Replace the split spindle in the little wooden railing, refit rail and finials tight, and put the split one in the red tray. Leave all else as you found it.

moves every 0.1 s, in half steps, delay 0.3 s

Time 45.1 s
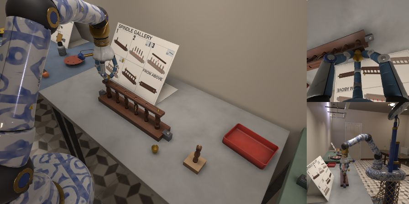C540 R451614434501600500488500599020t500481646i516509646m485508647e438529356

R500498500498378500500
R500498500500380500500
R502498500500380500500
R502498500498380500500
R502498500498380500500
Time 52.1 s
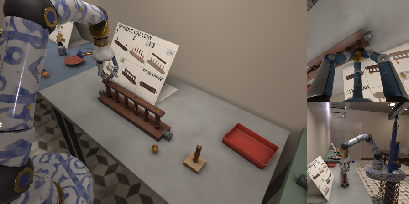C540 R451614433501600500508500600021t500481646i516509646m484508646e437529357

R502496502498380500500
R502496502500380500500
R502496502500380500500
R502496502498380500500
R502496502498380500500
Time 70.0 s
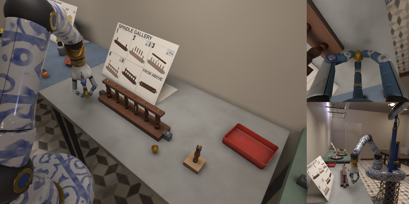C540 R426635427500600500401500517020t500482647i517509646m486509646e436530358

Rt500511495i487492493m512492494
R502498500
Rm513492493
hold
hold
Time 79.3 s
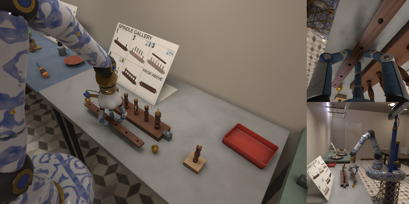C540 R463641389500600499564500576033t500472647i520512645m480512646e438517340

R500512500502498500500t500502499i500499500m500499500
Rt500499500i501500500m499500500
Rt500498500i501500500m498500500
R500504500500500500500t500497501i502500500m498500500
Rt500497501i503501500m497501500
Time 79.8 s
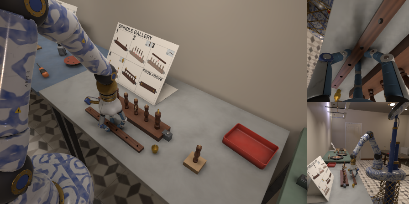C540 R463647389500600500564500577034t500473647i520513645m480512646e440520344

Rt500493501i506502500m493503500
Ri508503501m491503501
Rt500492501i507502501m491503501
R500494498t500499501i502500501m498500501
R500476498t500504499i496497499m505497499
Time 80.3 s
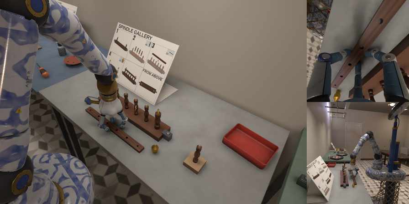C540 R463647389500600500564500577041t500471646i524515645m476515646e440520344

R502450502t500510497i491494497m511494497
R508426506t500508498
R521412513t500502501i500500501m501500501
R535408524t500498501i501501501m499501501
R552416535t500502500i497499500m503498500
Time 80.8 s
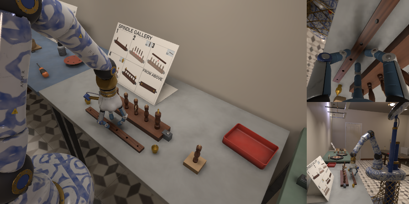C540 R463639389500600500564500577035t500474645i522512644m478512645e439518341

R563428542t500499501i502501501m499501501
R569442546500502500500t500503500i498499500m503499500
R573458548t500499501i502501502m497502502
R560484539
R535512524
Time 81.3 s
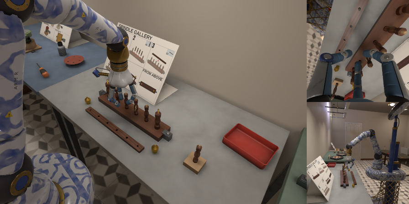C540 R475617398500600500564500577032t500475646i521512645m480511645e439515335

R515520511500500498500m498501500
Rt500499500
R500502500
hold
hold
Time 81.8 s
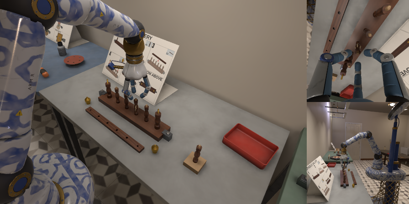C540 R486616405500600500564500577035t500475646i522513647m478513647e445520343

hold
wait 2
R500518498t500501499i498499499m502499499
R500534498t500505498i493496497m507496497e499510514
R500546500t500501500i498499499m502499499
R500550500t500504499i495497498m505497498
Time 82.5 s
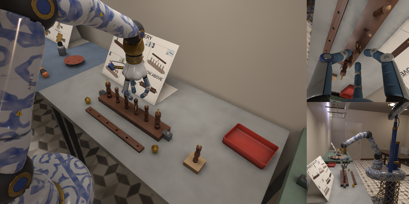C540 R486617405500600500564500577036t500474646i522513647m477513647e445520343

R500546500t500501502i499500502m500500502
R500538500t500502501i499499502m501499502
R500528500t500502501i499499502m501499502
R500522500t500505500i496498500m503498500
R500512500t500505500i495497500m504497500
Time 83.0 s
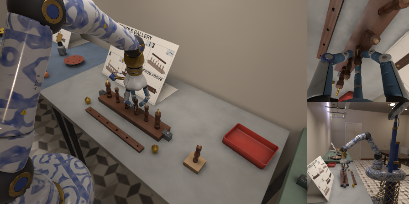C540 R486629405500600500564500577026t500478646i517510646m482511645e446523347

Rt500505500i495497500m504497500
Rt500505500i496497500m504498500
Rt500501499i498499499m501500499
R500498500t500504498i493496496m506497497
R500488500t500508496i488493493m511493494
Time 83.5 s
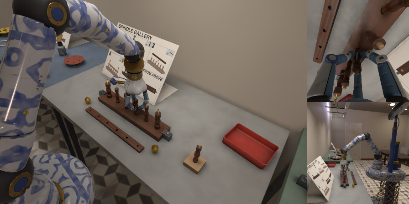C540 R486633405500600500564500577017t500483647i514508647m485508647e447525349

R500474500t500511495i486492492m514492492
R502458500
R510444499500504500500
R538434498502516498500
R568432498502530496500
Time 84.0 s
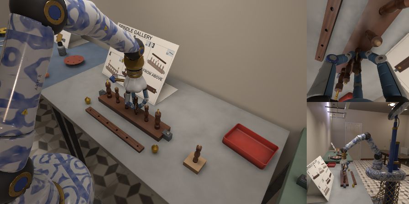C540 R486629405500600500564500577014t500485646i512507646m486507646e447524348

R594450499504538492500
R608472498507540488500
R618490495511542481500
R618500493515542479500
R618502491517542479500
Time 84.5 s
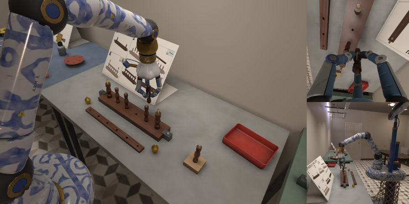C540 R502614404505600502580495560014t500485646i512507646m486507646e448523345

R615504485517542479500
R615506477519542479500
R615504473523540479500
R612504468525540481500
R610506462525540481500
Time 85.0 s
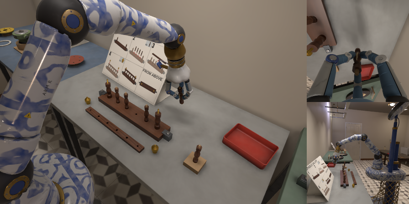C540 R534614402524597509594474522014t500485646i512507646m486507646e457528348

R608506456527538480500
R607504450529536482500
R605504442531536484500
R603506438531536484500
R599508436531536488500
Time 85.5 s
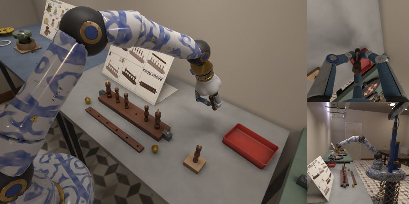C540 R562615393543589517590460484014t500485646i512507646m486507646e467533347

R597516436530534492500
R593526439528530494500
R581538447522524499500
R554542463514514499500
R527542482
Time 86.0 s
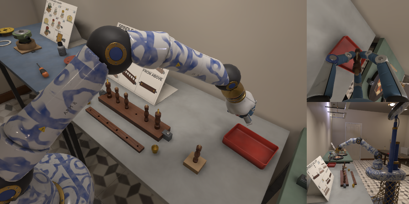C540 R592617376559577523572462442014t500485646i512507646m486507646e480540340

R510524493
hold
hold
R498500500
hold
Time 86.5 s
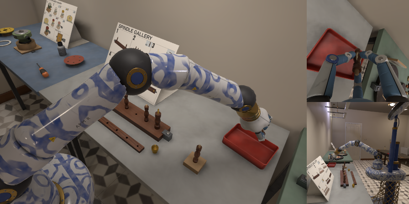C540 R603626369561575524567467433014t500485646i512507646m486507646e491549335

R500500500
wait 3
R496512496
R492526494
R494536496
R498538498
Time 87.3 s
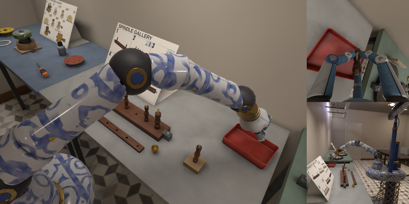C540 R603626369562575524567467433014t500485646i512507646m486507646e491549335

R500534500
R500524500
R500518500
R500516500t500508496i490495494m510495495
R500510500t500503499i497498499m503498499
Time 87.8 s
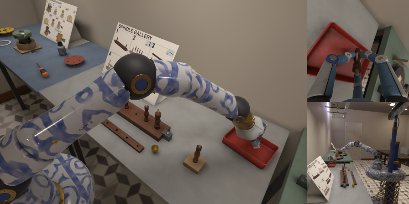C540 R602635368561575524567467433014t500485646i512507646m486507646e493551334

Rt500499500i501500500m499500500
R498500500t500498500i501500500m499500500
Rt500498500i502501500m499501500
Rt500498500m498501500
Rt500495500i506504500m495503500
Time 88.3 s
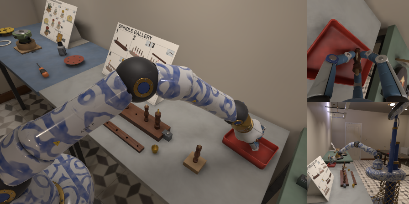C540 R602638368562575524567467433017t500483647i513507647m485508647e494553334

Rt500489500i511506500m491506500
Ri510506500
hold
R500496500t500501500i500501500m501500500
R500478500m502499500
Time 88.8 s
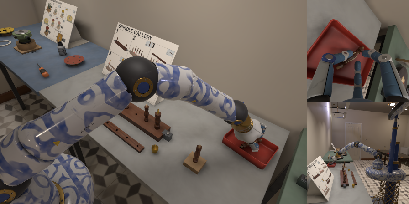C540 R601638368561575524567467433033t500475647i520512647m479512647e494553334

R498458498498498500500i498499500
R480446493484486507500
R459444486469472516500
R445450481461460526500
R438458475458452532500
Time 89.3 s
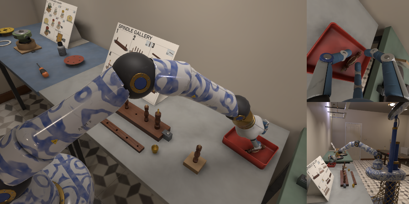C540 R601632368561576524568466435036t500474647i523513647m478513647e492550334

R424464468458442528500
R408464465459432522500e467452490
R394462464463422512500
R390468464470418504500
R390472462473416512500
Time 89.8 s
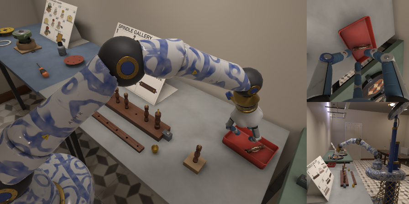C540 R583621362534593514594468484036t500474647i522513647m478513647e487542333

R396478462471420526500
R410488469474430532500
R422496474480442531500
R443510479487462523500
R461522486493482512500
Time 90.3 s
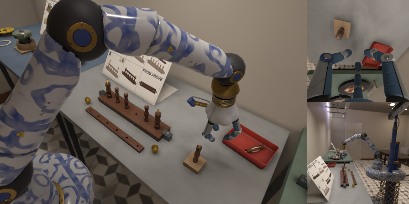C540 R554614352514599506580485559036t500474647i522513647m478513647e473525325

R480518493
R492506498500498502500
hold
R500500500
hold
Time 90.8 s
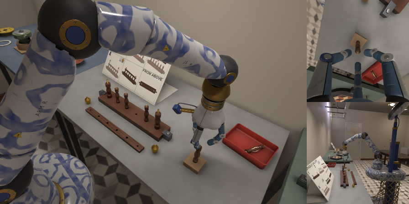C540 R542617348501600500565500576036t500474647i522513647m478513647e471523323

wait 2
R500518500t500502499i498499499m502499499
R500536500t500505498i493496497m507496497
R502548502t500502499i497498499m502498499
R500552500t500504499i494497498m506497498
R500550500t500501502i499500502m500500502
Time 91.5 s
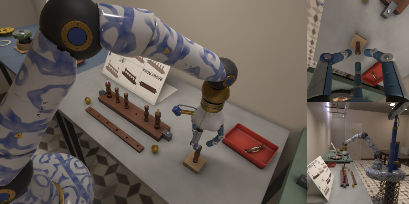C540 R542618348500600500564500577035t500474646i522513647m478513647e472523323

R500540500i499499502m501500502
R500530500t500502502i499499502m501499502
R500524498t500505500i497498500m503498500
R500514500t500506500i495497500m505497500
R500504500t500506500i495497500m505497500
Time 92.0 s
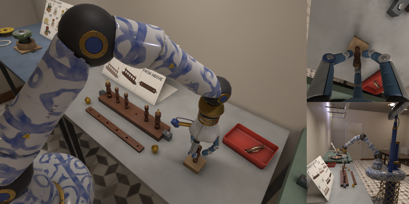C540 R543632348500600500564500576026t500478647i517510647m482510647e476527326

Rt500506500i496497500
Rt500503498i497498498m503498498
R500498500t500507496i491495495m508495495
R500488500t500510494i486492492m513492492
R500476500t500511495i486492492m514492492
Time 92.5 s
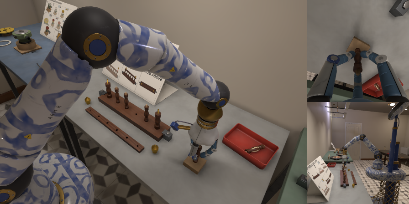C540 R543634348500600500564500576016t500484648i514508648m486508648e477528326

R500472500t500510495
R500474500i485494492m515494492
R500484500t500507496m516496492
Rt500506497i485495492
hold
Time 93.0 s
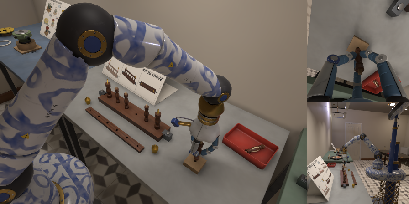C540 R543630348500600500564500576013t500488645i514506647m485506646e476527325

Ri484496491m516496492
hold
hold
hold
R496478506t500505498i483497492m517497492
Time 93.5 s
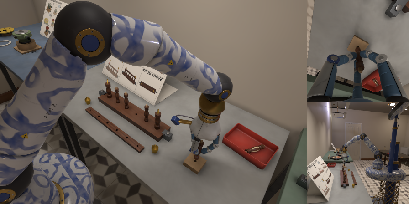C540 R543628348500600500564500576013t500488645i514506646m486507646e475526325

R493458516502500496500
R480448541507500484500
R470452566514500471500t500504498
R459462585524500465500
R455472593530498462500
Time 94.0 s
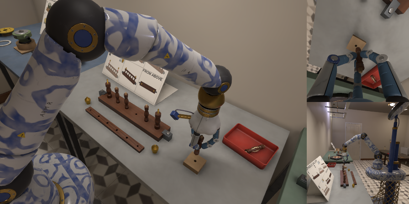C540 R542624349501600501564498577013t500488645i514507646m486507646e473524325

R447478597532498466500t500503499
R436480598532498472500i482497492
R425480592525498487500
R417480587514496501500m518497491
R408480577503496514500t500502499i482497491
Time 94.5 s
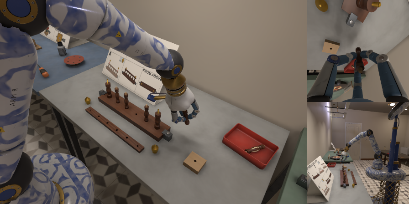C540 R530614375534591524557460571013t500488645i514507646m486507646e454513322

R402478566493498522500
R395484556482500527500
R395496548472500528500
R408528541467500524500
R428558532467500518500
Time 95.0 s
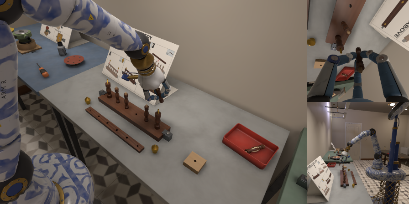C540 R506608396526592530559460570013t500488645i514508647m486508646e443511323

R455570521479500511500t500501499
R478566507490500507500
R494554500
R500540500
R500522498
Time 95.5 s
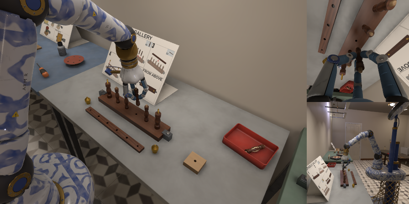C540 R486620404511599506564488576013t500488645i514507646m486508646e444517337

hold
R500500500
hold
Rt500501500
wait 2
R502500500500500502500
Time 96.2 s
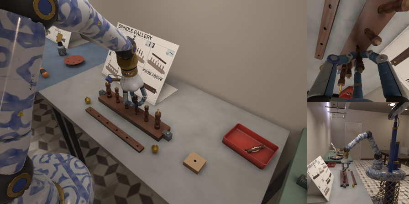C540 R485627404510599505564490576013t500488645i514507646m486507646e445520342

R502506500498500506500
R502510500499500510500
R502510500498500508500
R502510500498500506500
R500510500
